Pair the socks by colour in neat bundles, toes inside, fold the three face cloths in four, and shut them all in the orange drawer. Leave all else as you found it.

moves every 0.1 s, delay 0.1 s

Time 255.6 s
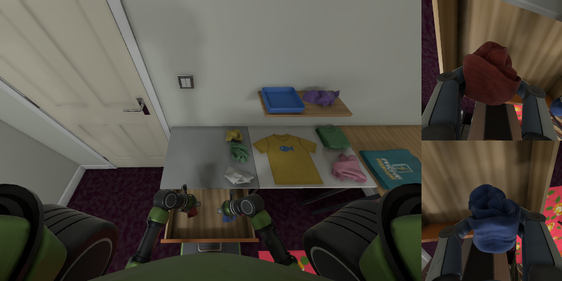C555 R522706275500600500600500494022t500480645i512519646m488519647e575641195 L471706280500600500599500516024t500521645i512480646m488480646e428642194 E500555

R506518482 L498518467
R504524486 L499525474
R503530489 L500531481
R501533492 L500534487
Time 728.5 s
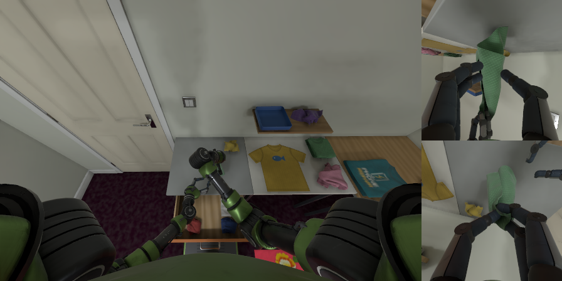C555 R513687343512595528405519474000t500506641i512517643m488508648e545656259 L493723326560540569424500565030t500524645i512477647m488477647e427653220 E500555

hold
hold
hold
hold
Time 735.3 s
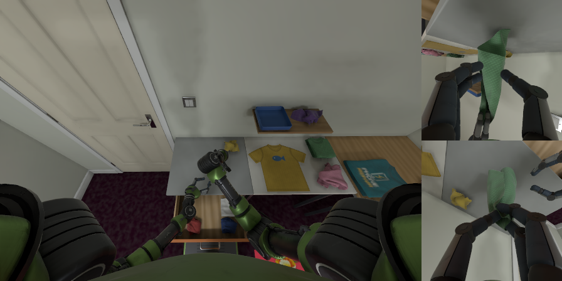C555 R514687344500596529426519436000t500508640i512517643m488510649e553658251 L494725326562540567427500568030t500524645i512477647m488477647e429653221 E500555

R503500502500482499500 L502503500
R503499501500482499500 L502503500501501500500
R503499502500482499500 L502503500501502500500
R503499502500481500500 L502503500
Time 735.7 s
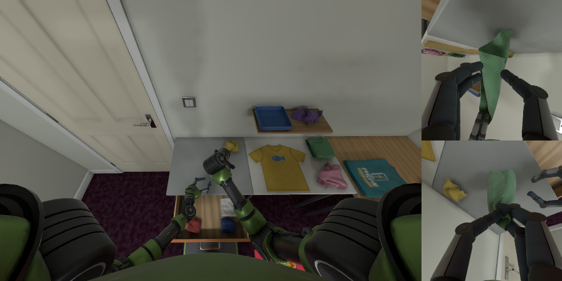C555 R515688345496596528441520422000t500508640i512516643m488510649e555658247 L494726327564539566428500569030t500524645i512477647m488477647e429654222 E500555

R503500503499481500500 L503503500
R503500504499481500500 L503502500500502500500
R503499504500482500500 L503503500
R503499504500482499500 L503503501500502499500
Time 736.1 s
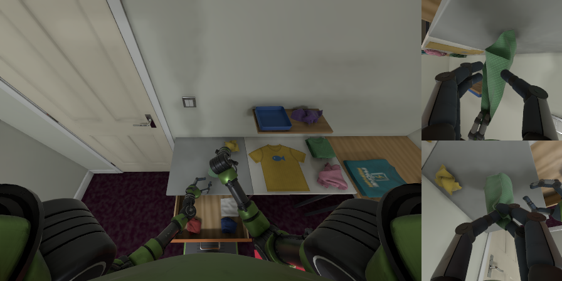C555 R516688347490596525458519411000t500508640i512516643m488510649e557658245 L495727327565539565429500571030t500524645i512477647m488477647e430654222 E500555

R503499503500482499500 L503503501
R503499504500481500500 L503503501501501499500
R503499504500481500500 L503503501501501500500
R503499504500482500500m500468482 L503503501501501500500
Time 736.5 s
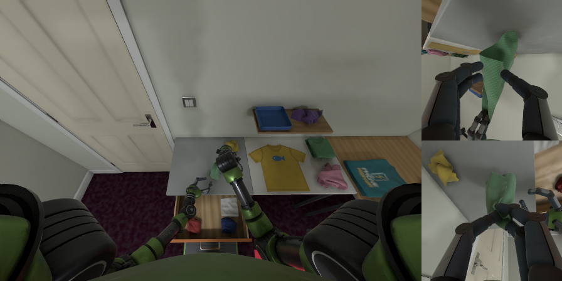C555 R517688348486597522478519404000t500508640i512516643m488510649e558658244 L496728327566538565430500572030t500524645i512477647m488477647e431655223 E500555

R502499503500482500500 L503503500500502500500
R502499503500483500500 L503502500
R502499503500486500500t500517487 L502502500
R502499502500490500500
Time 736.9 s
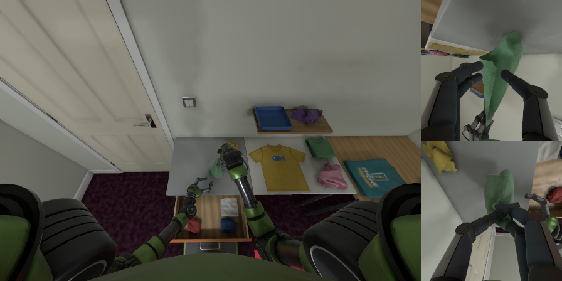C555 R517688349483597519495518402000t500509640i512516643m488510649e558658244 L497729328567538563431500573030t500524645i512477647m488477647e432655224 E500555

hold
hold
hold
hold
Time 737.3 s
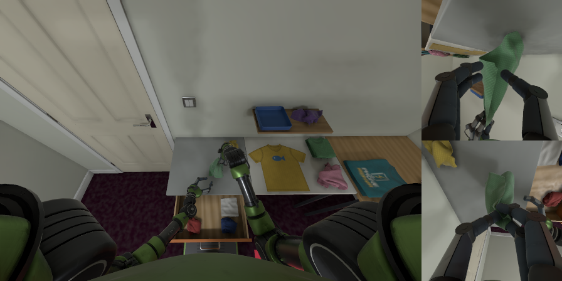C555 R517688350482597518501518402000t500509639i512516643m488510649e557658244 L497730328567538563431500573030t500524645i512477647m488477647e433655224 E500555

hold
hold
hold
R500500499
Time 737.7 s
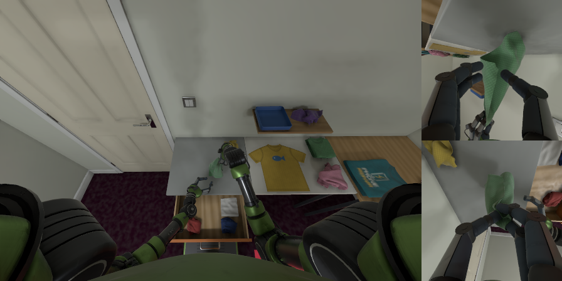C555 R517688350482597518501518402000t500509639i512516643m488511649e557658244 L497730328567538563431500573030t500524645i512477647m488477647e433655224 E500555

hold
hold
hold
R500499499500500499500
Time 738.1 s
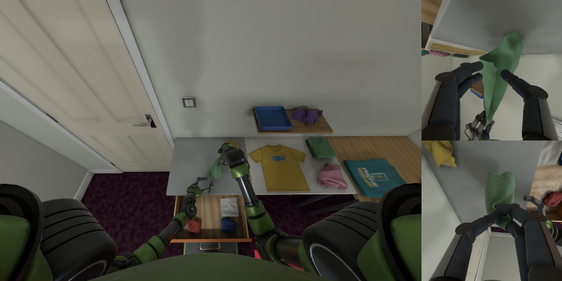C555 R517688350482597518501518402000t500509639i512516643m488511649e557658244 L497730328567538563431500573030t500524645i512477647m488477647e433655224 E500555

hold
hold
hold
hold
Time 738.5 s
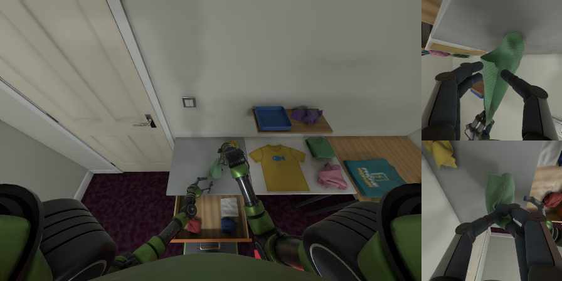C555 R517688350482597518501518402000t500509639i512516643m488511649e557658244 L497730328567538563431500573030t500524645i512477647m488477647e433655224 E500555

hold
hold
hold
hold
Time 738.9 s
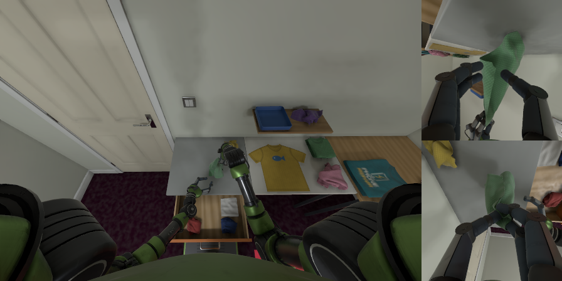C555 R517688350482597518501518402000t500509639i512516643m488511649e557658244 L497730328567538563431500573030t500524645i512477647m488477647e433655224 E500555

hold
hold
hold
hold
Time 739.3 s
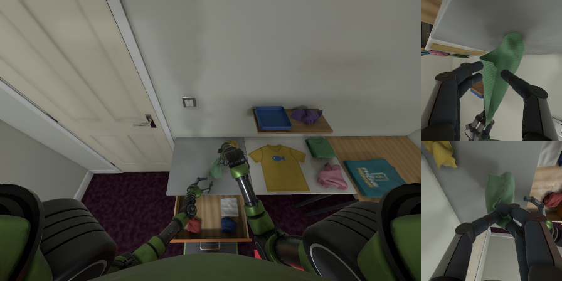C555 R517688350482597518501518402000t500509639i512516643m488511649e557658244 L497730328567538563431500573030t500524645i512477647m488477647e433655224 E500555

hold
hold
hold
hold
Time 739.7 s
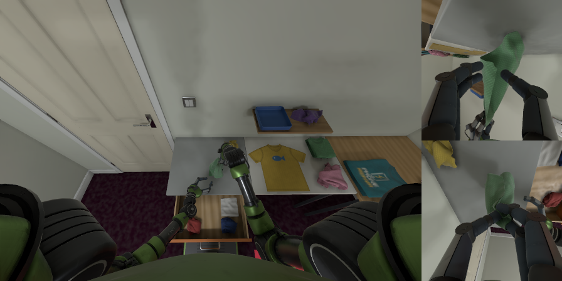C555 R517688350482597518501518402000t500509639i512516643m488511649e557658244 L497730328567538563431500573030t500524645i512477647m488477647e433655224 E500555

hold
hold
hold
hold
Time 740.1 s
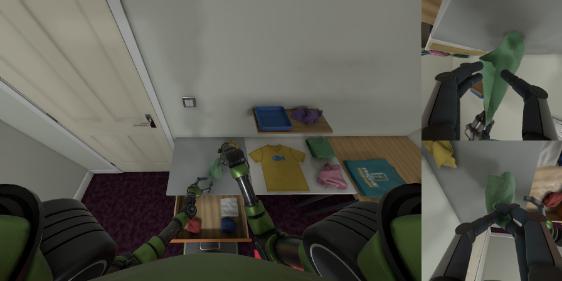C555 R517688350482597518501518402000t500509639i512516643m488511649e557658244 L497730328567538563431500573030t500524645i512477647m488477647e433655224 E500555

hold
hold
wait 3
L503499502501501500500t500506500i500494500m500494500
L505499505t500507500i500493500m500493500
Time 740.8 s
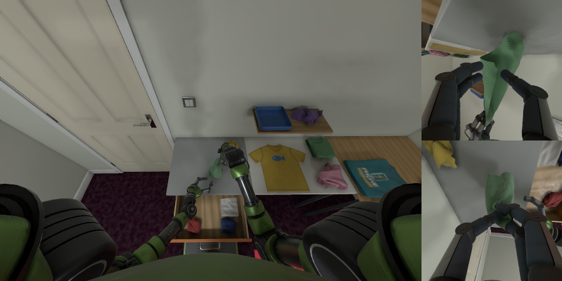C555 R517688350482597518501518402000t500509639i512516643m488511649e557658244 L497730328568538563432500573032t500525645i512476647m488476647e433655225 E500555

L508499509
L510499512500501500500
L512498514500502500500
L514498514
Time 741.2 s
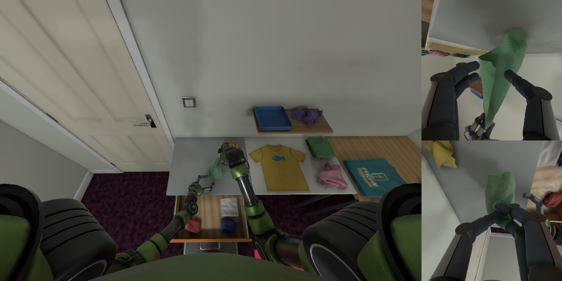C555 R517688350482597518501518402000t500509639i512516643m488511649e557658244 L499730331568538563432500574044t500531645i512470647m488470647e434656227 E500555

L516498514501503500500
L518499512500503500500
L519499509500503500500
L520500506499503500500
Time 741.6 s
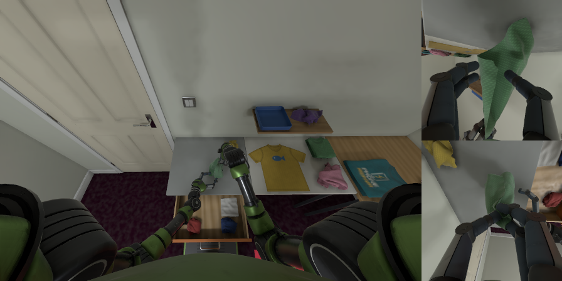C555 R517688350482597518501518402000t500509639i512516643m488511649e557658244 L505729336570537560435500576044t500531645i512470647m488470647e438657232 E500555

L519499502499503501500
L517499498
L514499495
L511499494
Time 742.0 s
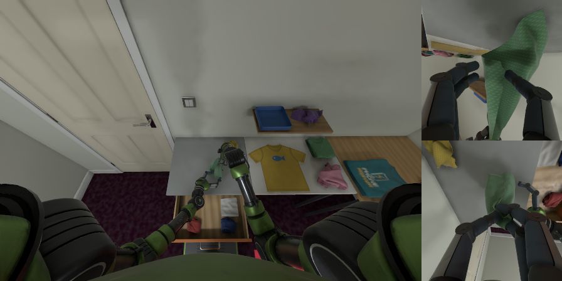C555 R517688350482597518501518402000t500509639i512516643m488511649e557658244 L511729336572538558437500578044t500531645i512470647m488470647e439657235 E500555

hold
L503500497500501500500
hold
hold
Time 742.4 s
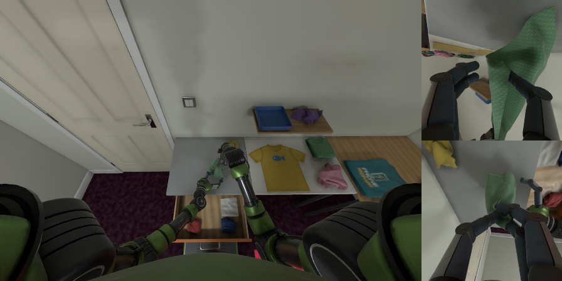C555 R517688350482597518501518402000t500509639i512516643m488511649e557658244 L513729335572539558437500578044t500531645i512470647m488470647e439658235 E500555

L500499499
hold
L500499498t500495500i500505500m500506500
L500499496
L500499494i500505500
L500499492500499501500t500497499m500503499
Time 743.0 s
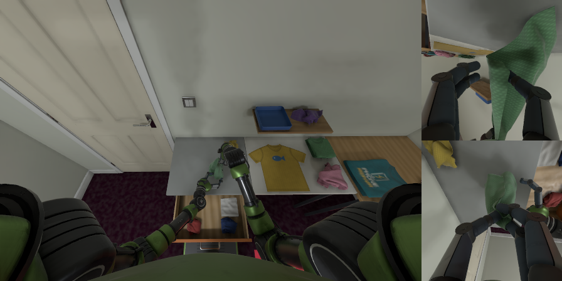C555 R517688350482597518501518402000t500509639i512516643m488511649e557658244 L513729335572539558437500578036t500527645i512474647m488474647e439657235 E500555

L500499491t500490497i500508498m500508498
L501499490t500497499i500502499m500503499
L502500491500500500500t500493498i500506498m500507498
L502500492t500504502i500497501m500497501
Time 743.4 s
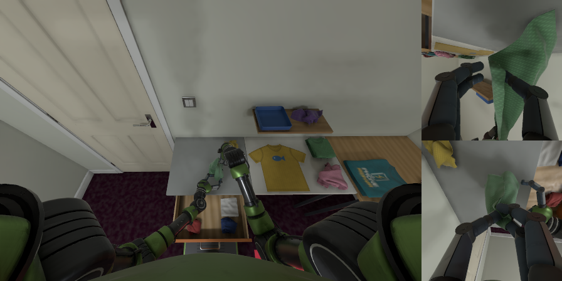C555 R517688350482597518501518402000t500509639i512516643m488511649e557658244 L513729332571539558437500577025t500521644i512479645m488480646e437657234 E500555

L501500494m500496501
hold
hold
hold
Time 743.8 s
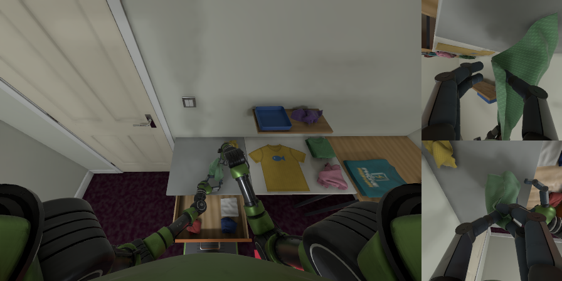C555 R517688350482597518501518402000t500509639i512516643m488511649e557658244 L513729331571539558437500578031t500525645i512476646m488476646e437657234 E500555

L501498500t500496500i500504500m500504500
L502497501t500495500
L502496502i500505500m500505500
L502497503t500495500i500505500m500505500
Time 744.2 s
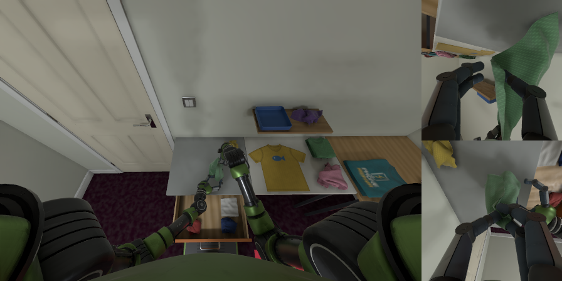C555 R517688350482597518501518402000t500509639i512516643m488511649e557658244 L514729331571539558437500578023t500521645i512480646m488480646e437657234 E500555

L501497503t500495500i500505500m500504500
L500498503t500495500i500505500m500505500
L498499502t500495500i500505500m500505500
L498499502t500495500i500505500
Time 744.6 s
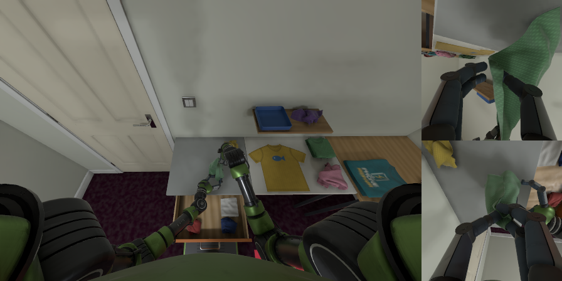C555 R517688350482597518501518402000t500509639i512516643m488511649e557658244 L514728332571539558437500578013t500515645i512485646m488485646e437657234 E500555

L498499501t500495500i500505500m500505500
L498499501t500495500i500505500m500505500
Lt500495500i500505500m500505500
L499500501t500495500i500505500m500505500
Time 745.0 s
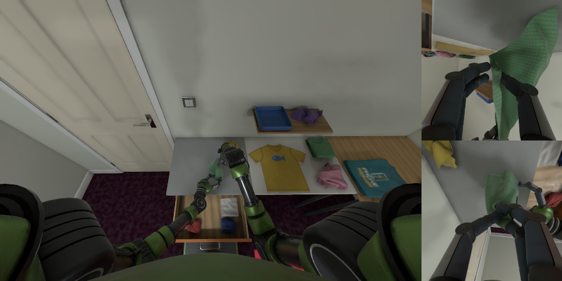C555 R517688350482597518501518402000t500509639i512516643m488511649e557658244 L513728333571539558437500578002t500509645i512491647m488490647e437657234 E500555

Lt500495500i500505500m500505500
Lt500495500i500505500m500505500
Lt500495500i500505500m500505500
Lt500494499i500507499m500506499
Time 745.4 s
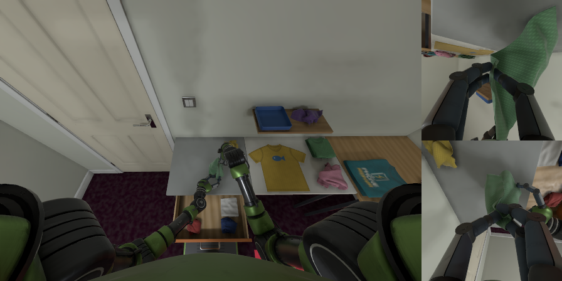C555 R517688350482597518501518402000t500509639i512516643m488511649e557658244 L513728334571539558437500578000t500506647i512494648m488493648e438657234 E500555

Lt500492496i500506497m500506497
Lt500480489i500516492m500516492
Lt500470480i500524486m500524486
Lt500468478i500527485m500526485
Li500526485
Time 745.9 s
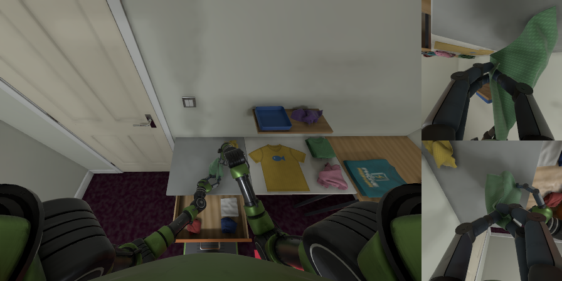C555 R517688350482597518501518402000t500509639i512516643m488511649e557658244 L513728334571539558437500578000t500504645i512495647m488495647e438657234 E500555

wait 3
R500499502 L496497500500501501500
R500498505 L491495503499501503500
R501497509 L485492505499503507500
R501496512500501500500 L482490508498504510500
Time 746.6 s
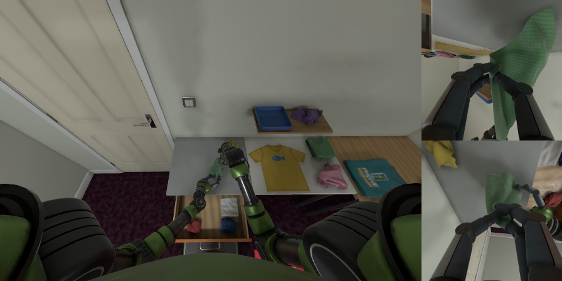C555 R517688351482597518501518402000t500509639i512516643m488511649e557658246 L511727334571541557438499578000t500504645i512496647m488495647e437657232 E500555

R501496514 L479487510498505512500
R501495516501501500500 L478485511498505513500
R501496517501501500500 L477483512498505514500
R502496518501501499500 L477482513498505514500
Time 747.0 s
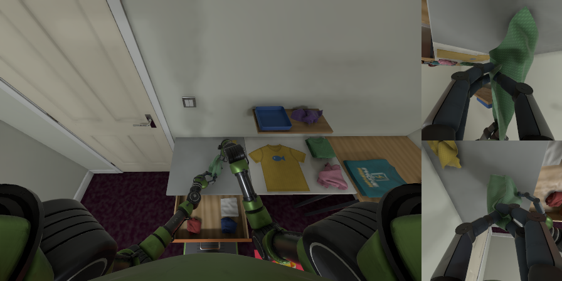C555 R518687356483597518500518402000t500509639i512516643m488511649e555658250 L504724337568552552442493581000t500504645i512496647m488495647e437656228 E500555

R502496518501502499500 L478481515498505514500
R502496518 L479481516498505514500
R501496517 L480481517498506514500
R501497517501501500500 L480481517498506514500
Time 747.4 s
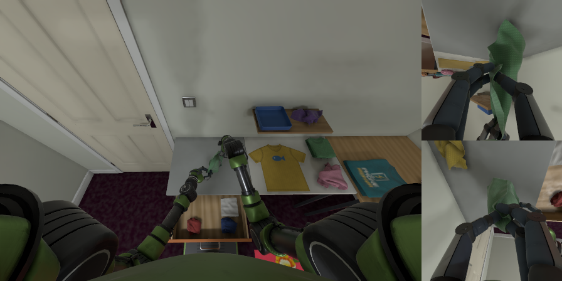C555 R518685362484597519499519402000t500509639i512516643m488511649e553658256 L497718342562563547448487584000t500503645i512496647m488495647e439656227 E500555

R501497517501501500500 L481481518498506514500
R501498516 L483481518498506513500
R501498516501501499500 L484482519498505513500
R501498516501501499500 L484482519498505513500
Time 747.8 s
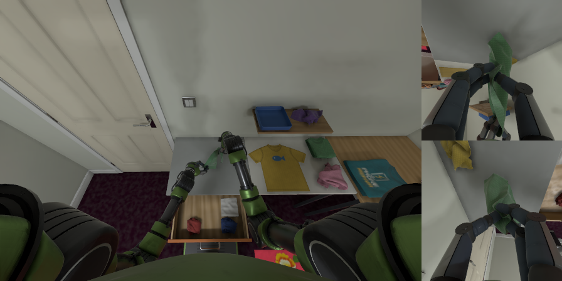C555 R518685368484597520498520402000t500509639i512516643m488511649e552657260 L491713348554573542456482588000t500503645i512496647m488495647e442657230 E500555

R502499515 L485482521498505513500
R502499515501501500500 L485482521497505512500
R502500515501502500500 L486481523498505512500
R501499515 L487482523498505512500
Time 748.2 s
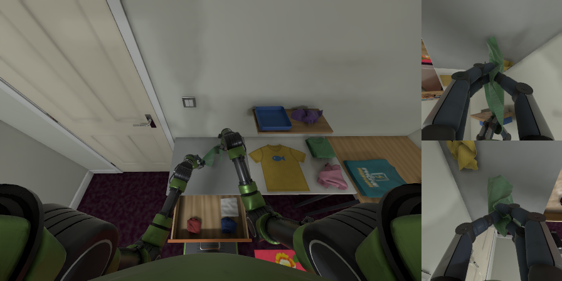C555 R519685373485597520497520402000t500509639i512516643m488511649e551656265 L486707355546581537463479591000t500503645i512497647m488495647e445658236 E500555

R501499514 L488482523498505511500
R501500513501501499500 L489482523498504511500
R501500513 L490482524498504511500
R501501513 L491481524498504511500
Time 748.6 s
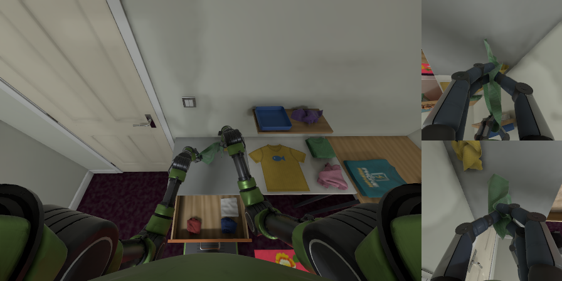C555 R519685378486597521496521402000t500509639i512516643m488511649e550655268 L481702363537587533471477593000t500503645i512497647m488495647e447658245 E500555

R501500513501501500500 L491481525498504511500
R501500513 L492481525498504510500
R501501513501501500500 L493482525498504510500
R501501512 L494482525498504510500
